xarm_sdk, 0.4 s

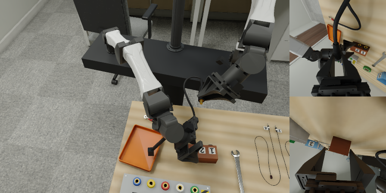R 489 189 35, -10 81 -57, -95 -25 -19, 75. L 356 175 184, 52 -52 -68, -10 75 -65, 21. Camera 854 154 754, -60 -23 -77, -31 95 -4
right.set_servo_cartesian([489.4, 188.8, 35.3, -161.2, 52.8, -60.2])
right.set_gripper_position(850)
left.set_servo_cartesian([356.1, 174.5, 184.3, -136.2, 19.7, -154.5])
left.set_gripper_position(234)

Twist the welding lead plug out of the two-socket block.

right.set_servo_cartesian([484.9, 164.1, 44.7, -164.8, 52.0, -63.8])
left.set_servo_cartesian([356.0, 174.5, 184.2, -136.2, 19.7, -154.5])
left.set_gripper_position(121)
